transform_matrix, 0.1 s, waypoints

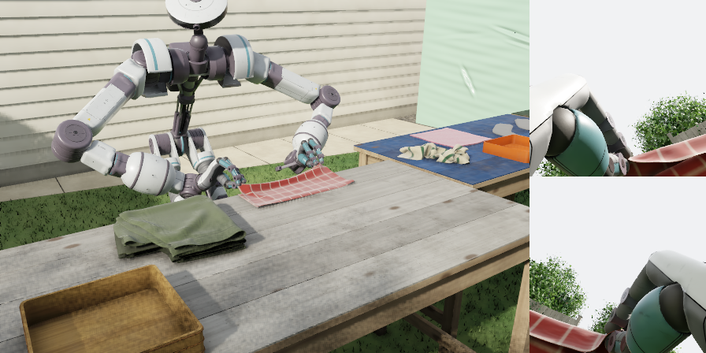R 670 -103 844, 94 29 -18, 17 6 98, 0, tips 21 40 152, 29 54 152, 7 52 150. L 642 241 844, 97 -17 -17, -17 4 -99, 0, tips 19 -42 153, 29 -53 151, 7 -57 153. Base. Camera 2004 -803 1383, -81 48 -33, 52 86 -2
right matrix: -0.291 0.168 0.942 0.670 0.957 0.055 0.286 -0.103 -0.004 0.984 -0.177 0.844; gripper: 0.000; thumb: 0.021 0.040 0.152; index: 0.029 0.054 0.152; middle: 0.007 0.052 0.150
left matrix: -0.174 -0.166 0.971 0.642 -0.985 0.039 -0.170 0.241 -0.010 -0.985 -0.170 0.844; gripper: 0.000; thumb: 0.019 -0.042 0.153; index: 0.029 -0.053 0.151; middle: 0.007 -0.057 0.153
base: 0.000 0.000 0.000

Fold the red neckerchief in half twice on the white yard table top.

right matrix: -0.306 0.096 0.947 0.661 0.952 0.033 0.304 -0.106 -0.002 0.995 -0.102 0.830; thumb: 0.025 0.065 0.142; index: 0.029 0.042 0.146; middle: 0.007 0.051 0.149
left matrix: -0.182 -0.098 0.978 0.635 -0.983 0.023 -0.181 0.239 -0.005 -0.995 -0.100 0.829; thumb: 0.025 -0.072 0.141; index: 0.029 -0.041 0.145; middle: 0.007 -0.051 0.150
